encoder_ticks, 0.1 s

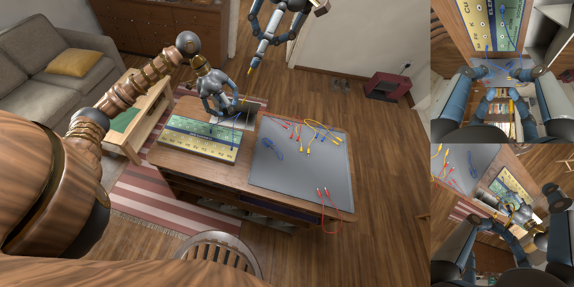R joints 23 105 -73 89 110 -93 -16, 667 57 532, 0 24 -97, 4 97 24, 0, tips 0 -7 163, 116 0 177, 0 8 163, -127 0 173. L joints 55 60 -73 109 86 -91 -85, 647 151 250, 0 -51 -86, 70 62 -36, 50, tips 0 35 179, 35 0 179, 0 -34 179, -35 0 179. Torso joints 380. Base. Camera 106 24 811, 52 17 -83, 31 -95 0
2306,3240,1215,3059,3295,986,1863,0,0,-7,163,116,0,177,0,8,163,-127,0,173,2668,2734,1218,3293,3027,1015,1084,50,0,35,179,35,0,179,0,-34,179,-35,0,179,380,0,0,2048

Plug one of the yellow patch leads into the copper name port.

2278,3235,1208,3044,3286,1003,1855,0,0,-1,158,116,0,177,0,-2,156,-129,0,171,2668,2734,1219,3293,3028,1015,1085,49,0,34,178,35,0,179,1,-34,179,-35,0,179,379,0,0,2048
